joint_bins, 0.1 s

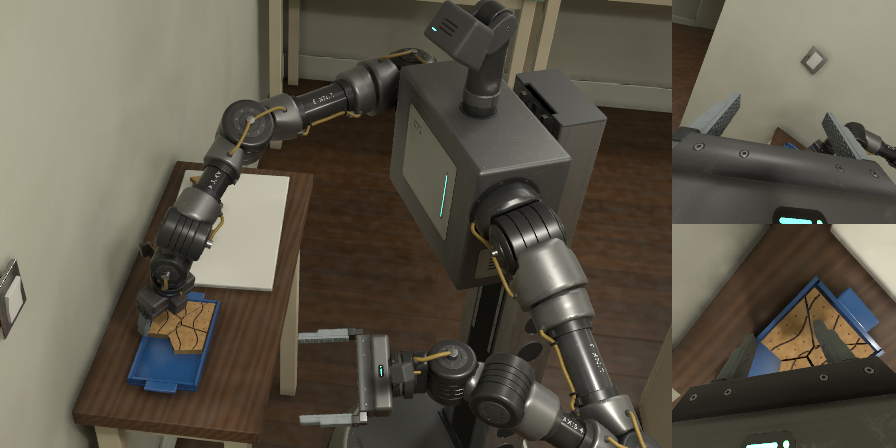R joints 90 -10 -123 50 -73 6 28, 641 -84 35, 16 -24 -96, -83 -56 0, 76. L joints -15 60 34 144 -35 -26 -68, 478 386 336, 96 -28 -7, -22 -88 43, 110. Torso joints 719. Camera 734 1175 1325, -26 -72 -64, -95 31 4

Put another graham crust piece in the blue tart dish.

130 129 129 130 127 128 128 190 128 128 128 128 128 128 128 255 128
